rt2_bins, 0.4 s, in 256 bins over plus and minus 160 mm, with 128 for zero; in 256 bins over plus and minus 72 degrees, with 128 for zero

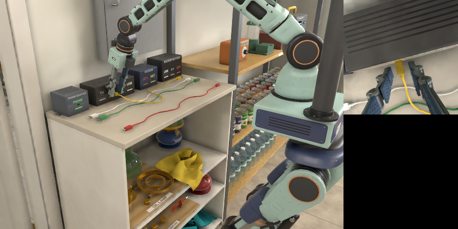R 688 164 906, 34 0 -94, -1 -100 0, 35. Base. Camera -238 1017 1315, 55 -74 -39, -80 -60 0

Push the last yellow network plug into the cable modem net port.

0 105 93 159 130 128 110 190 128 128 128
